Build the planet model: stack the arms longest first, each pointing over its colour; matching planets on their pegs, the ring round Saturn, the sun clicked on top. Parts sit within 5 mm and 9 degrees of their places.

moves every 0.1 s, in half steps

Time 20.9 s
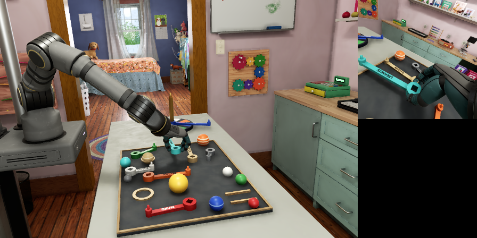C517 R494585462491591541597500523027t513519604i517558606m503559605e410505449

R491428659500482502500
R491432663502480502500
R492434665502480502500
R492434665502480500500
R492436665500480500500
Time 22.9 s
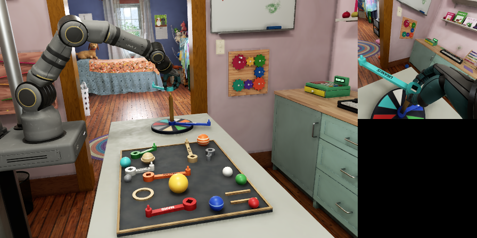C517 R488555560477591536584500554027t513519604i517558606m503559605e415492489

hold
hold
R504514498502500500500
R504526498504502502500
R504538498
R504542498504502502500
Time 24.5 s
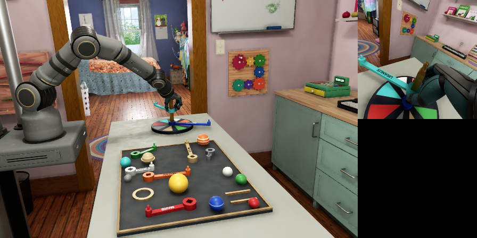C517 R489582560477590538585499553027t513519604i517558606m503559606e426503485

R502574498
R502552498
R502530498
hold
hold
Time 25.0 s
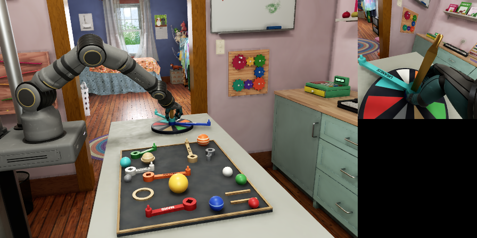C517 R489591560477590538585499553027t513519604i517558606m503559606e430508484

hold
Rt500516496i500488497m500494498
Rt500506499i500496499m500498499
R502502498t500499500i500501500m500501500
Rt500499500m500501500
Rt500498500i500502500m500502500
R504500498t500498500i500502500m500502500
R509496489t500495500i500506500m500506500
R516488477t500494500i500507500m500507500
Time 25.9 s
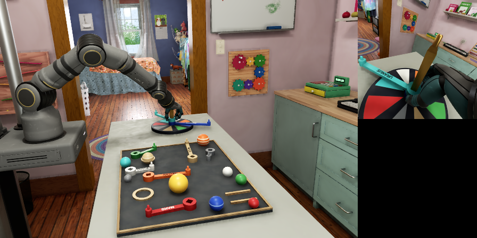C517 R489591560477590538585499553035t512515604i518563606m503563606e429508484

R528478448496504500500
R536472421490512503500
R539472394482534505500
R538478382479556508500
R532484381477574512500
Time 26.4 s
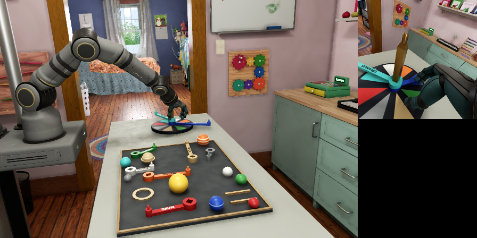C517 R494587549479591535589503546045t512511604i518568606m503569606e425502483

R528488383475584514500
R525490388477590516500
R525492390481594516500
R523492390485598515500
R521494390489602513500
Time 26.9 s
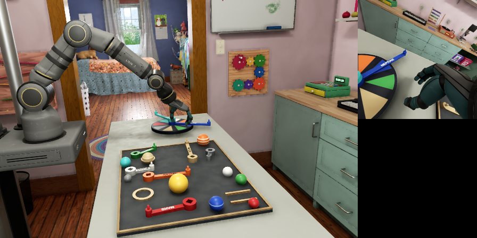C517 R498585525488594531598517487045t512511604i518568606m503569606e416494498

R521496390493606509500
R519500390494610504500
R517502390498616498500
R515504390497620492500
R513504393495626486500
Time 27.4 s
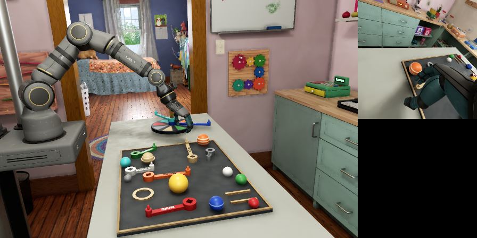C517 R502585505507595531565520426045t512511604i518568606m503569606e413497513

R515504394491630483500
R516504396486634481500
R518506396482634479500
R517508392476630482500
R519512386475622484500
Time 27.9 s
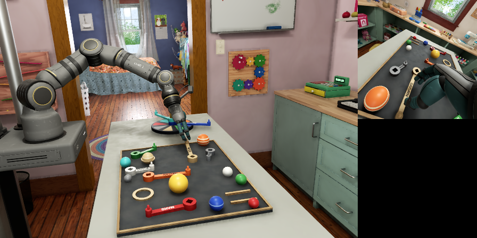C517 R505585484534594505489510401045t512511604i518568606m503569606e419514526

R519518386477598488500
R519524392479572492500
R515528416486542495500
R512530445
R508524471
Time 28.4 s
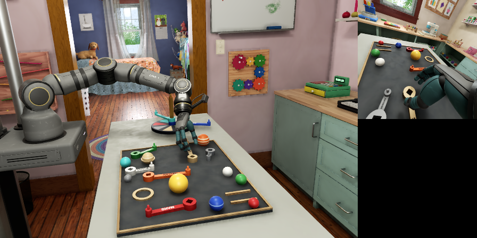C517 R508588466535591478446500416045t512511604i518568606m503569606e431530519

hold
hold
hold
hold
R502510498
R502518498
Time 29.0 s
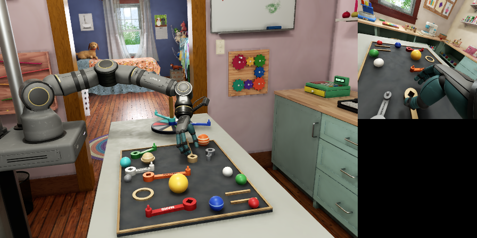C517 R508590464535590476444500417045t512511604i518568606m503569606e432531518

R504532500
R504544500
R504544500502500502500
R504538498
hold
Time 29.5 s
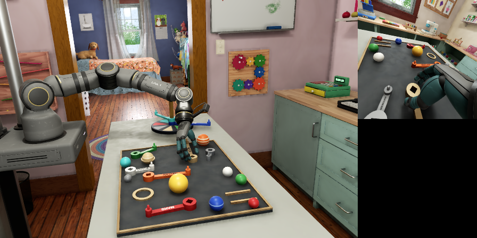C517 R508596464535591477444500417045t512511604i518568606m503569606e432534518

R504516498
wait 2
Rm501499500
hold
Rt500504500i500497500m500497500
Rt500509500i500492500m500492500
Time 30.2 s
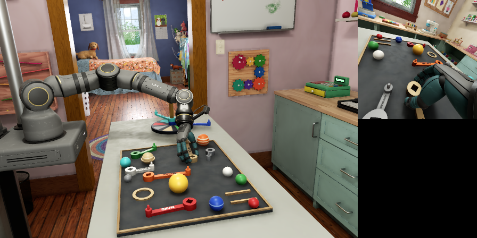C517 R508597464535591477444500417042t512512604i518567606m504567606e433535517

Rt500512500i500488500m500488500
Rt500511500i500487500m500487500
Rt500505500i500496499m500489499
Rt501507498i499495498m500499498
Rt502517495i499491496m500498497
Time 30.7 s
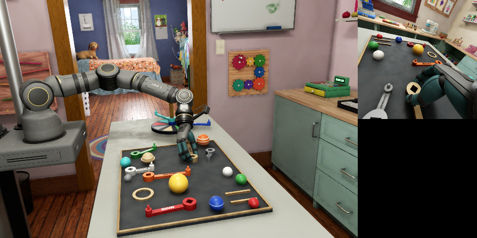C517 R508597464535591477444500417029t513517605i518559605m504559605e433535517

Rt502521494i499489497m500497498
R502502498t501515496i500491498m500497499
R502492500i500490498m500496499
R500478504500498500500
R498460522504490502500
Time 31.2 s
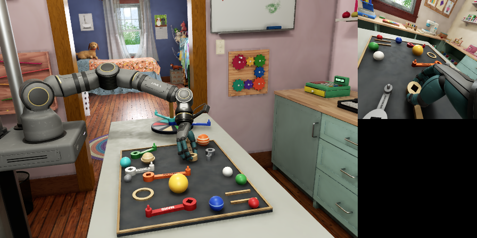C517 R508596464535591477445500417028t513519604i518559605m503560605e432534518

R492444547508476503500
R486436573514450505500
R482434594517424509500t501515496i499489497
R478440600519398512500t501517496i499488497m501494499
R478446600519382516500t501519495i499486496m501494498
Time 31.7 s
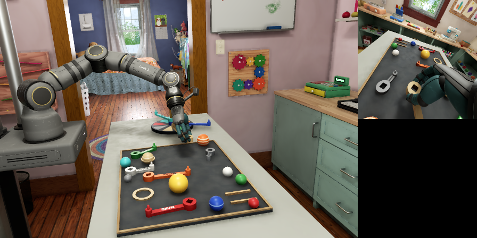C517 R505584480536593500481507402027t512519604i518559605m504560605e422518525

R480452598518374519500t502520494m500493498
R484456596516372519500
R486458597510372519500
R486458599507374517500
R486456601503378514500
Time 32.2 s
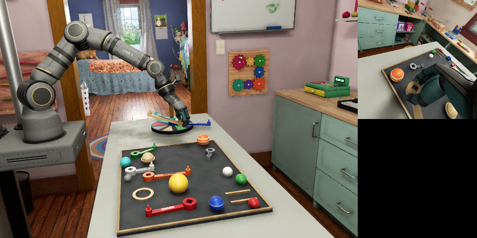C517 R501576497514595527550517415027t512520604i518559605m503559605e410496515

R486456601501380508500
R486456601500386502500
R486458601502388498500
R484458604503394494500
R482460604507398491500
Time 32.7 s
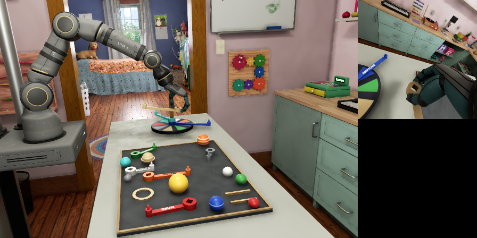C517 R497568517489595529594519471027t512520604i518559605m503559605e406488503

R482460604511402489500
R482462604515406487500
R482462604519408486500
R481462606523410488500
R479462614525418490500
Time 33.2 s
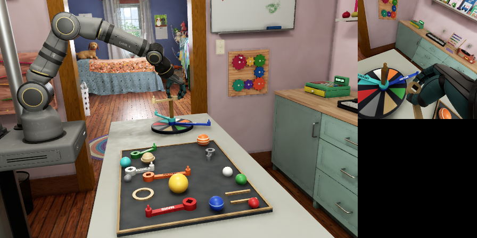C517 R493559539479594527592510537027t512520604i518559605m503559605e408488496

R478462620526428494500
R479468616524450496500
R480476602520470498500
R486492573514488499500
R492504545
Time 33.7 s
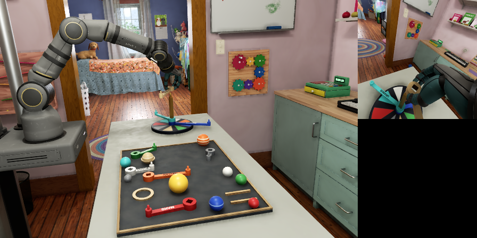C517 R489554557474591532579501561027t512520604i518559605m503559605e413491497

R498510522
R501510508502500500500
hold
hold
hold
R504512500498498498500
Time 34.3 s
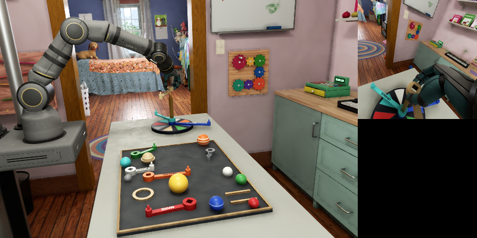C517 R488555560474591533579500561027t512520604i518559605m503559605e413491498

R504522500496494496500
R502534500494494497500
R502540500494494497500
R502542500
R502542500498498498500
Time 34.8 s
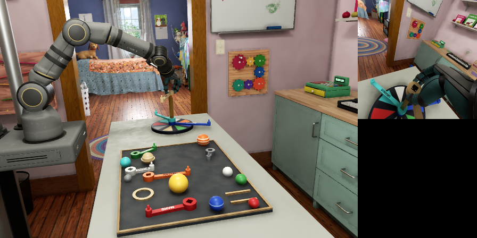C517 R488560560475592530577500564027t512520604i518559605m503559605e415493498

R504540498
R504542498
R502556498
R502574498
R502588498t501520494m501493498
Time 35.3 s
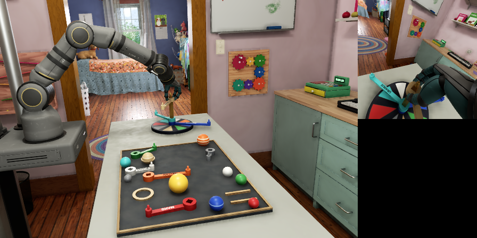C517 R488569560475592529577500564027t512520604i518559605m503559605e418495498

R504598498
R502594498
R502586498
R502566498
R502548498
